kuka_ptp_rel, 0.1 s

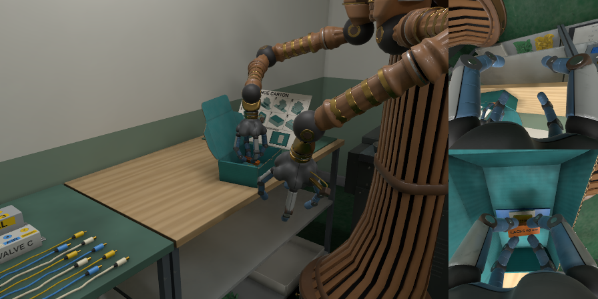R joints 31 76 -111 111 68 -76 -25, 539 -37 76, 0 0 -100, -34 94 0, 37, tips 0 -27 178, 25 -2 177, -2 29 177, -30 3 177. L joints 96 98 -127 122 101 -40 -84, 422 467 130, 13 -37 -92, 11 93 -36, 109, tips 0 64 179, 64 0 179, 0 -64 179, -65 0 179. Torso joints 462. Base. Camera 516 1480 642, 9 -94 -33, -100 -9 -1

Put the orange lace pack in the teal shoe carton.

R: PTP_REL {A1 -0.10, A2 -0.53, A3 -0.42, A4 -0.55, A5 -0.54, A6 0.35, A7 -0.14}
R: GRIP(21.5)
R: SET_thumb({thumb_x 0.0, thumb_y -2.0, thumb_z 1.1})
R: SET_index({index_x 2.0, index_y -5.8, index_z 1.0})
R: SET_middle({middle_x -4.9, middle_y 1.6, middle_z 1.5})
R: SET_ring({ring_x -2.9, ring_y 3.7, ring_z 1.8})
L: GRIP(109.5)
